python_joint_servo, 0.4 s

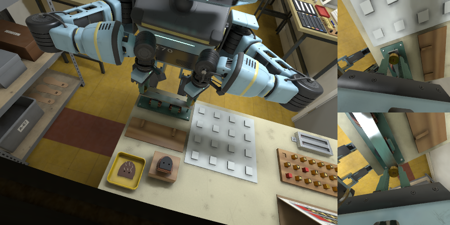R joints 127 27 -85 130 -82 93 -152, 344 -73 93, 0 0 -100, 97 -25 0, 26. L joints 130 40 -88 136 100 -92 155, 342 138 93, 0 2 -100, 85 -53 -1, 25. Torso joints 327. Base. Camera 794 61 650, -55 0 -84, -23 96 15
right.servo_j([2.216, 0.476, -1.477, 2.271, -1.429, 1.625, -2.652])
right.gripper.move(0.026)
left.servo_j([2.277, 0.698, -1.531, 2.382, 1.742, -1.601, 2.699])
left.gripper.move(0.025)
torso.move(0.327)
base.move(0.000, 0.000, 0.000)

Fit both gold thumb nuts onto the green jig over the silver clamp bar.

right.servo_j([2.199, 0.477, -1.497, 2.274, -1.459, 1.614, -2.531])
right.gripper.move(0.016)
left.servo_j([2.247, 0.698, -1.539, 2.384, 1.708, -1.597, 2.573])
left.gripper.move(0.016)
